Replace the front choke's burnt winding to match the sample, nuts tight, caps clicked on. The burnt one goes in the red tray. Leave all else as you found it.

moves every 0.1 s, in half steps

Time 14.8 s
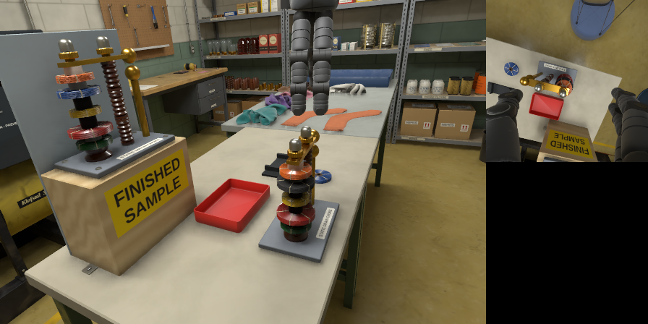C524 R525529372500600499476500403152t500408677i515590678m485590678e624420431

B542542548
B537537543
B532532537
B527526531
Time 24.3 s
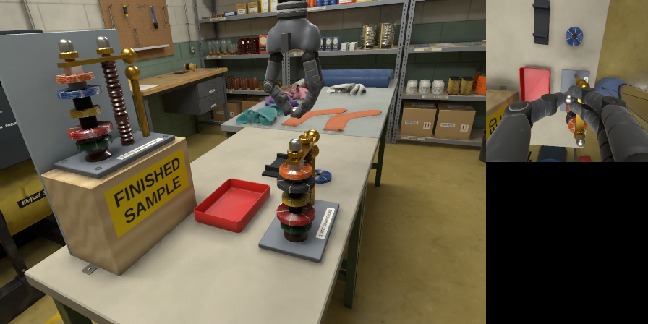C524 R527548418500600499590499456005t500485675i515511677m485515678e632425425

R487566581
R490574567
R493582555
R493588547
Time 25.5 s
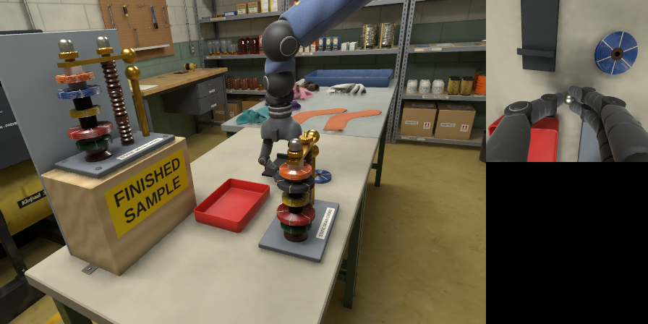C524 R523603441500600500590500456005t500485675i515511677m485515678e616457440

R502518496
R502510498
R502504498
hold
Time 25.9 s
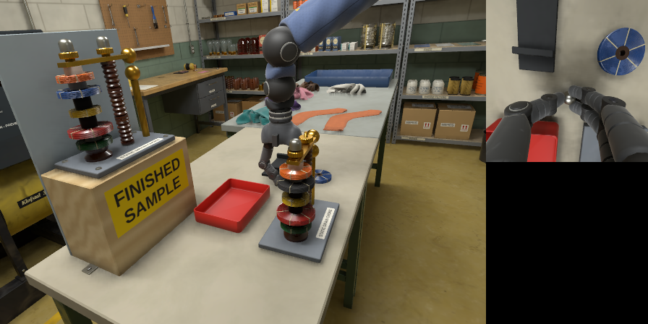C524 R523605440500600500590500456005t500485675i515511677m485515678e616459441

hold
Rt500522489i500485494m500480491
R502496498t500508497i500495498m500493497
Rt500499500i500501500m500501500
R502494498t500498500i500502500m500502500
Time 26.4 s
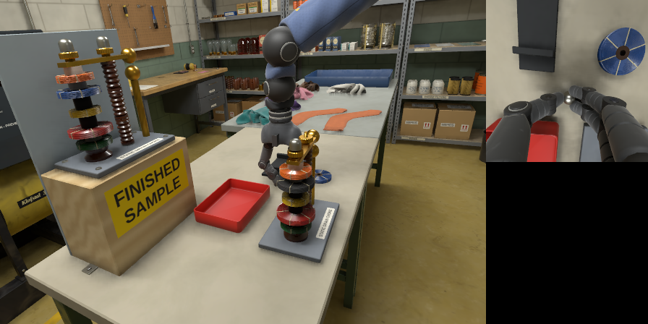C524 R523605440500600500590500456009t500483676i515513677m485516678e616459441

R504484498t500497500i500503500m500503500
R504470498t500497500i500504500m500504500
R502446498t500489500i500513500m500511499
R502424496m500509500
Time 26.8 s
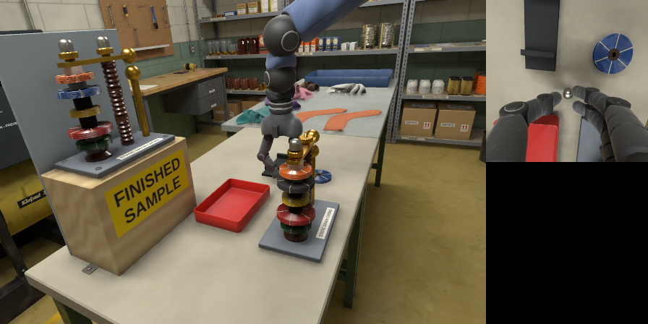C524 R523597441499600500590500456024t500476676i515521677m485524678e618455440

R500406494t500493501i500509501
R501398490
R501396482
R500398474t500499500i500501500
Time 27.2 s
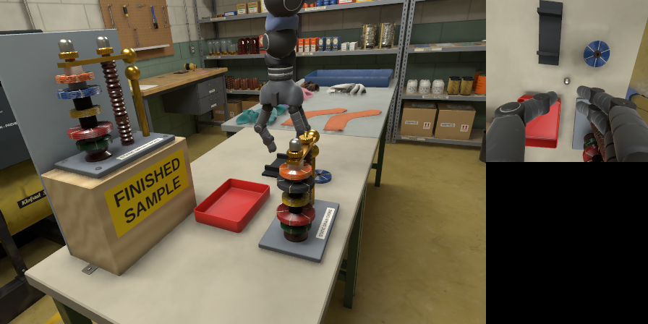C524 R523575438499600500590501456033t500472677i515527678m485527678e623444436

R500400464
R501406454
R500412442
R500418430e500452472
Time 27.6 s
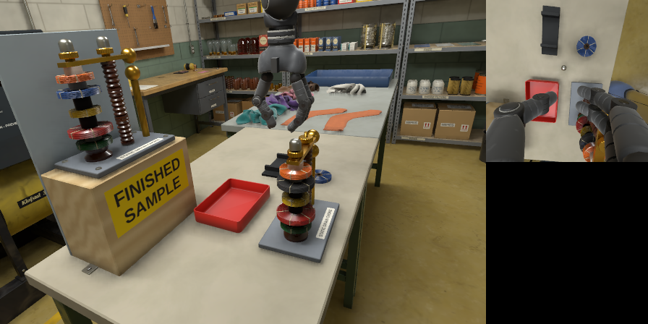C524 R523556427499600501590501456034t500471677i515527678m485527678e627432430

R499428422e496458472
R500438412
R500450408
R500458402
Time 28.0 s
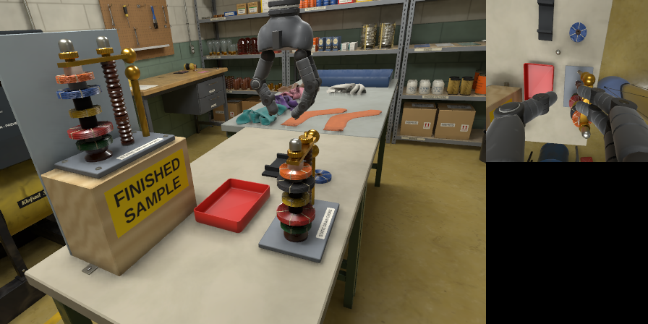C524 R523544409500600501590501456034t500471677i515527678m485527678e627423424

R499470398
R499480396
R498494406
R499504418
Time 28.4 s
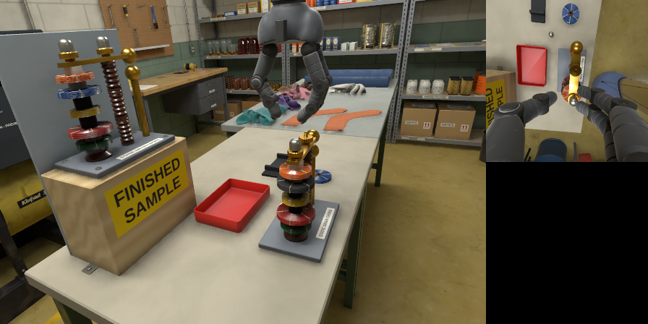C524 R523541388500600501590500456034t500471677i515527678m485527678e622418420

R500510442
R502512466
R501508486
hold
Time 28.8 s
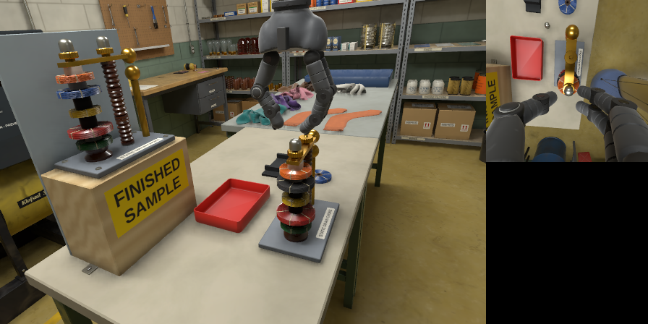C524 R522543382500600500590500456034t500471677i515527678m485527678e619418419

hold
hold
R504508496
R504520496
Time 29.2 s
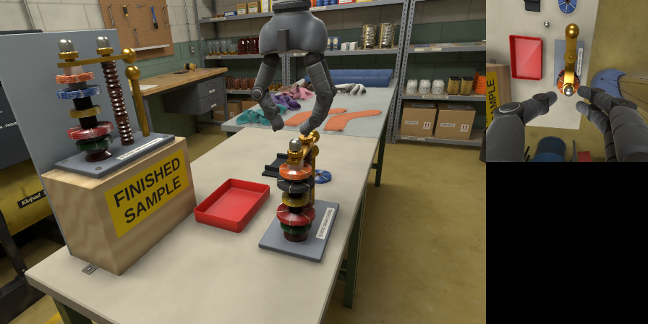C524 R523545382500600500590500456034t500471677i515527678m485527678e619418420

R504530498
R502534498
R502528498
R502516498
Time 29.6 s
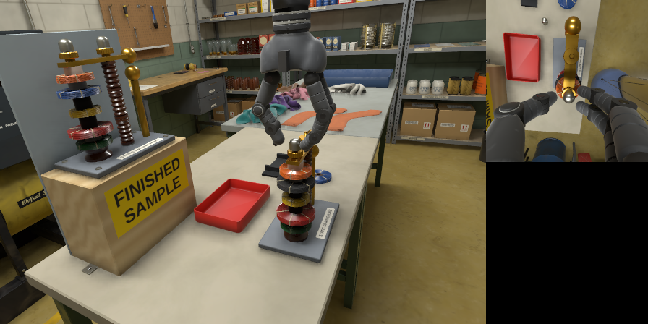C524 R523552382500600500590499456034t500471677i515527678m485527678e616421422

R502504496
R504500496
hold
hold
Rt500504500i500496500m500496500
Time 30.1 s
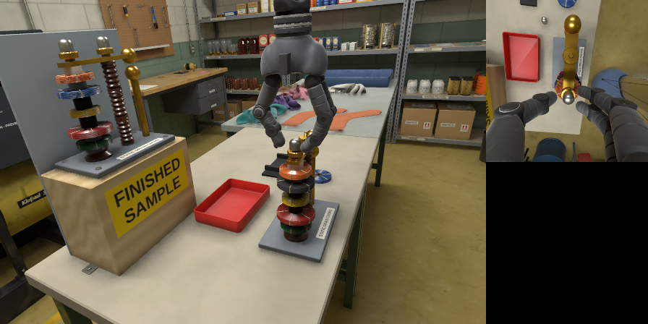C524 R523552382500600500590500456034t500471677i515527678m485527678e616422422

Rt500505500i500495500m500495500
R502496498t500505500i500495500m500495500
Rt500505500i500495500m500495500
Rt500505500i500495500m500495500
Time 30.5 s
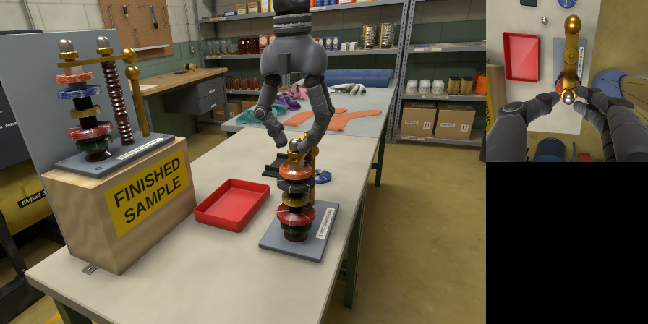C524 R523552382500600500590500456023t500476677i515522678m485522678e616422422

Rt500505500i500495500m500495500
Rt500505500i500495500m500495500
Rt500505500i500495500m500495500
Rt500505500i500495500m500499500
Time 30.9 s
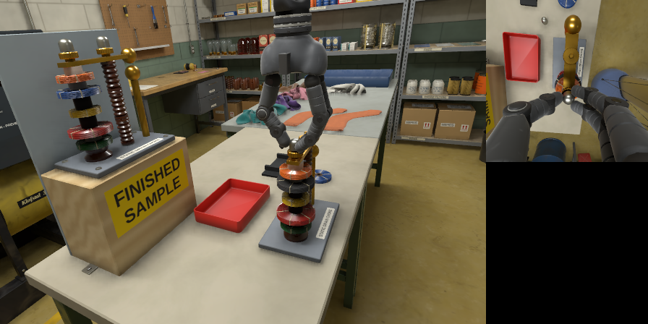C524 R523552382500600500590500456012t500482677i515516678m485517679e616422422

Rt500499500i500495500
Rt500507497i500496498m500494498
Rt500519491i500487494m500484494
Rt500524489i500484492m500480492
Rm500482492
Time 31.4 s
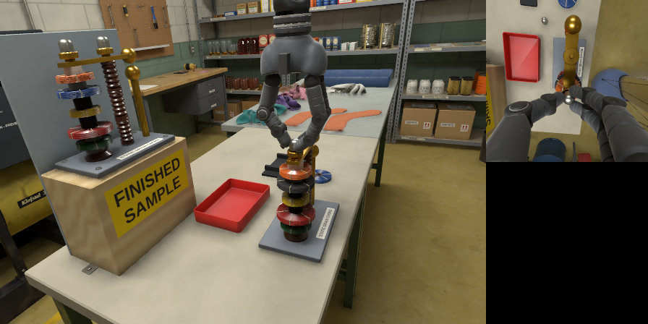C524 R523552382500600500590500456007t500485676i515512677m485515678e616422422

Rt500522489i500486494m500481492
Rt500523489i500486494
Ri500485494m500480492
Rt500525487i500484493m500479491
Rt500528485i500482492m500477489
Rt500530483i500480491m500475488
R502494496i500481491
hold
R502492496
R502490496
hold
R502488496
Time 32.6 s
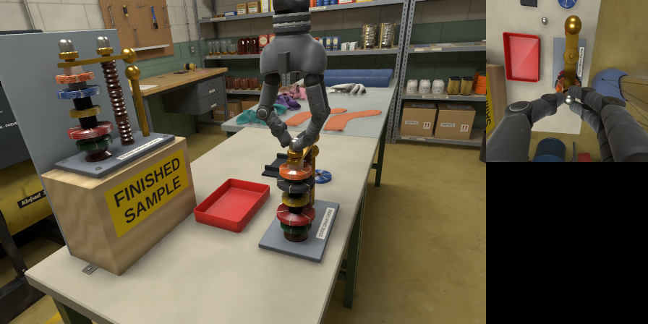C524 R523552382500600500590500456005t500485676i515511676m485515678e616422422

hold
R502496498
hold
hold
R502486498
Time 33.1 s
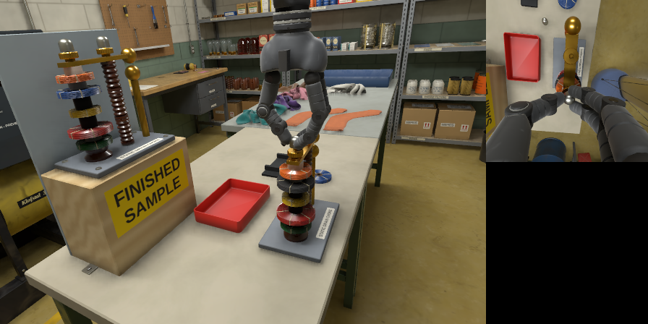C524 R523551382500600500590500456005t500485676i515511676m485515678e616421422

R502474498
R498464496500508500500
R492464495500520500500
R478478495500544500500
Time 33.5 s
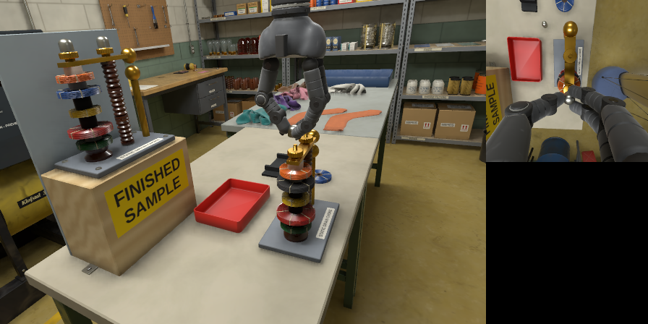C524 R522545382500600500587500450005t500485676i515511676m485515678e618419420

R466494494500566500500
R458510495502578500500
R458518495502582502500
R460524495500584502500
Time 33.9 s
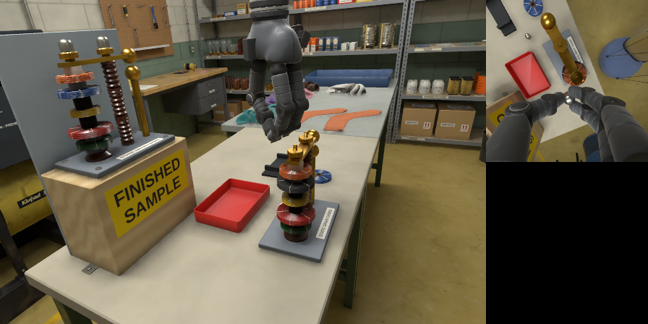C524 R513547381500600501547500412005t500485676i515511676m485515678e608420419

R462528494500582502500
R459532493500582502500
R459536493500580502500
R460542495500580502500
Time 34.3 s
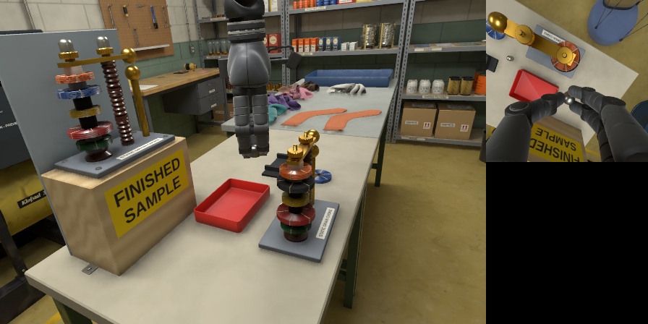C524 R505553380501600500494500400005t500485676i515511676m485515678e596424419

R462544494500578502500
R462548494500576502500
R464552494500574502500
R466556494500570502500
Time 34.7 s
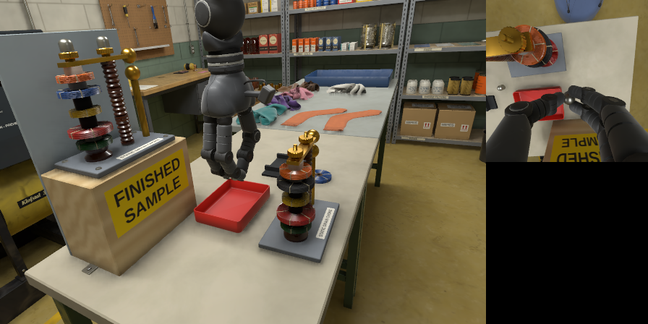C524 R496564380501600500441501420005t500485676i515511676m485515678e584430419

R468562494500568502500
R468568496500564504500t500529484i500482492m500474487
R472574496500558504500
R478582497500550502500
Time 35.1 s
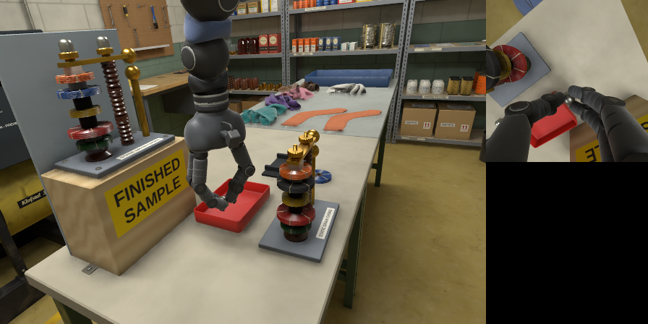C524 R487581379501600500407501463005t500485676i515511677m485515678e573439420

R482586497500540502500
R488582497500526502500
R496572496500514502500
R502550498
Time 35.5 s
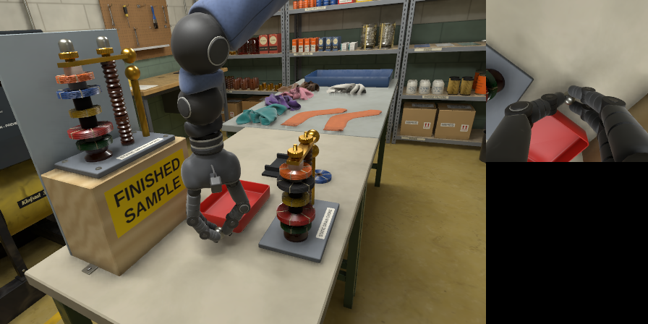C524 R484600379501600500401501485005t500485676i515511677m485515678e563449419

R502528498
R502516498
R502510498
R502504498500500502500
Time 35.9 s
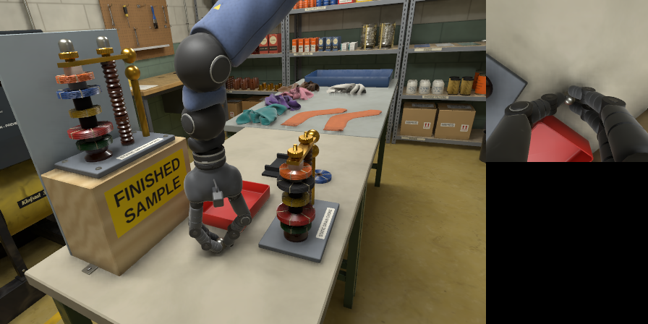C524 R484605379501600500401501485005t500485676i515511677m485515678e561452419

hold
hold
Rt500515493i500491496m500486494
Rt500499500i500499500m500499500
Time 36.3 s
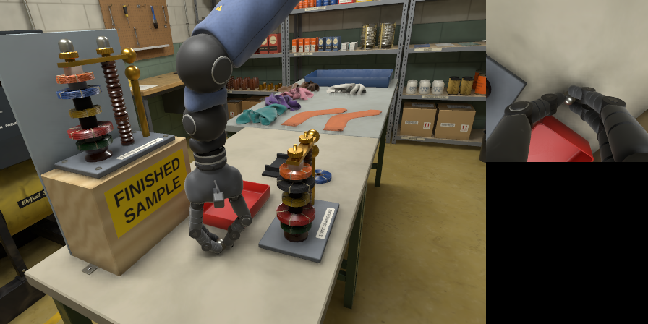C524 R484605379500600500401500485006t500485676i515511677m485515678e561452420

Rt500499500i500501500m500501500
Rt500498500i500503500m500503500
Rt500498500i500504500m500504500
Rt500492500i500511501m500508500
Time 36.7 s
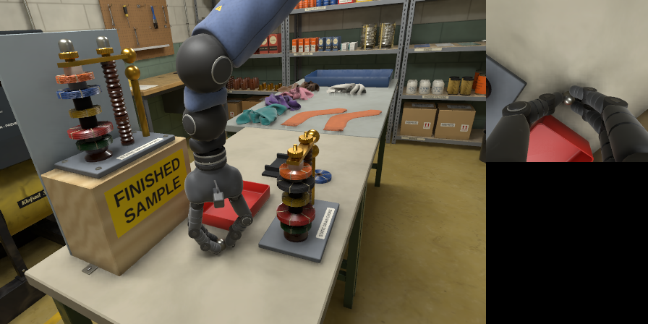C524 R484605379500600500401500485012t500482676i515514677m485518678e561452420

Rt500486500i500517501m500513500
Rt500485500m500513500
Rt500488500i500507500m500511500
Rt500497500m500507500
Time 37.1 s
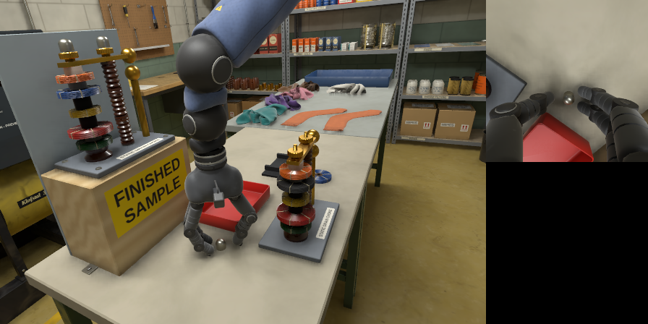C524 R484605379500600500401500485041t500466676i515528677m485531677e561452420

R500496498t500503500i500499500m500499500
Rt500515497i500491498m500488498
R502490498t500525492i500482495m500479495
R502480498t500529488i500478492m500476492
